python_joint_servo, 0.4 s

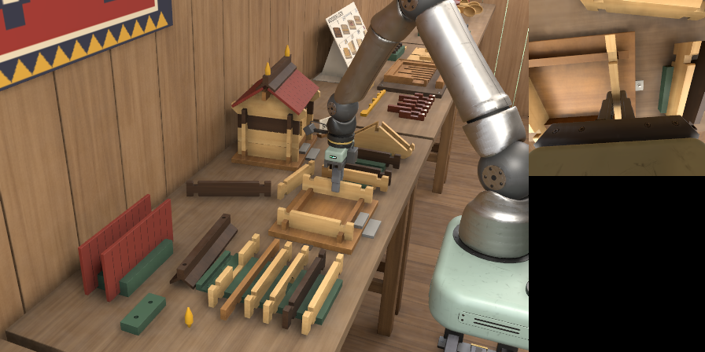R joints 28 35 -2 115 2 30 -32, 439 -230 56, 0 0 -100, -1 -100 0, 11. Torso joints 532. Base. Camera 78 1155 787, 34 -83 -45, -92 -38 1
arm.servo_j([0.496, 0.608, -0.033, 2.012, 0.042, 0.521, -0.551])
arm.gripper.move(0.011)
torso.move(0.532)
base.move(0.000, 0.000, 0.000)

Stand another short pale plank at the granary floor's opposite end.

arm.servo_j([0.498, 0.633, -0.031, 2.010, 0.043, 0.498, -0.552])
arm.gripper.move(0.000)
